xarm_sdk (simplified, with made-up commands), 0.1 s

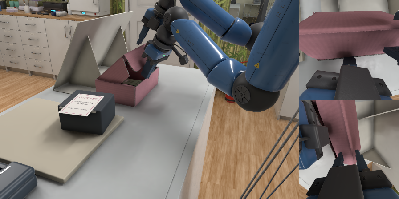R 607 61 174, 43 14 -89, 85 27 46, 40. L 551 119 90, 48 4 -87, 8 -100 0, 0. Base. Camera 19 720 381, 58 -68 -44, -75 -66 3
right.set_servo_cartesian([607.4, 60.5, 174.2, 152.8, -0.2, 107.6])
right.set_gripper_position(360)
left.set_servo_cartesian([551.3, 119.2, 90.2, 179.7, -29.0, 4.9])
left.set_gripper_position(0)
base.move(0.0, 0.0, 0.0)

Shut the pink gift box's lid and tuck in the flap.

right.set_servo_cartesian([609.2, 59.4, 173.9, 152.8, -0.2, 108.1])
right.set_gripper_position(423)
left.set_servo_cartesian([550.1, 120.9, 84.9, 179.8, -28.5, 5.0])
left.set_gripper_position(45)
base.move(0.0, -0.1, 0.0)
